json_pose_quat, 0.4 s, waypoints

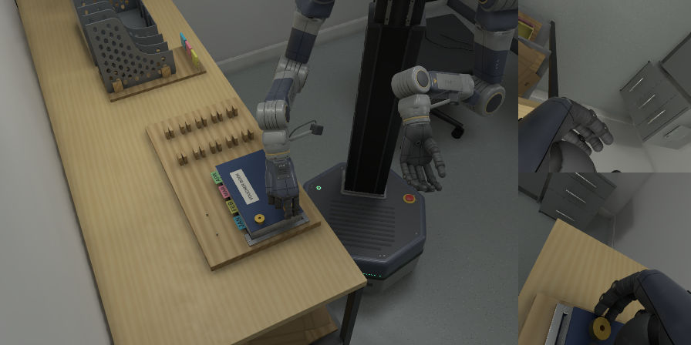R 480 -232 842, -1 -1 -100, 94 35 -1, 30, tips 15 24 124, 24 70 126, 6 69 126, -10 41 62, -22 40 56. L 459 103 980, 94 34 2, -4 6 100, 30, tips 15 -24 124, 21 -69 126, 4 -69 125, -13 -70 122, -28 -72 109. Base. Camera 1238 -129 1843, -64 -15 -75, -18 98 -3
{"right": {"position": [0.480, -0.232, 0.842], "rotation": [0.001, 0.569, 0.822, -0.006], "gripper": 0.030, "thumb": [0.015, 0.024, 0.124], "index": [0.024, 0.070, 0.126], "middle": [0.006, 0.069, 0.126], "ring": [-0.010, 0.041, 0.062], "little": [-0.022, 0.040, 0.056]}, "left": {"position": [0.459, 0.103, 0.980], "rotation": [0.428, 0.382, 0.588, 0.570], "gripper": 0.030, "thumb": [0.015, -0.024, 0.124], "index": [0.021, -0.069, 0.126], "middle": [0.004, -0.069, 0.125], "ring": [-0.013, -0.070, 0.122], "little": [-0.028, -0.072, 0.109]}, "base": [0.000, 0.000, 0.000]}

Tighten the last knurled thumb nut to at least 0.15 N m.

{"right": {"position": [0.480, -0.234, 0.841], "rotation": [0.000, 0.151, 0.988, -0.003], "gripper": 0.021, "thumb": [0.015, 0.028, 0.125], "index": [0.024, 0.064, 0.126], "middle": [0.006, 0.063, 0.126], "ring": [-0.010, 0.040, 0.066], "little": [-0.021, 0.039, 0.058]}, "left": {"position": [0.460, 0.103, 0.979], "rotation": [0.428, 0.384, 0.589, 0.568], "ring": [-0.012, -0.070, 0.122]}, "base": [-0.001, 0.000, -0.001]}
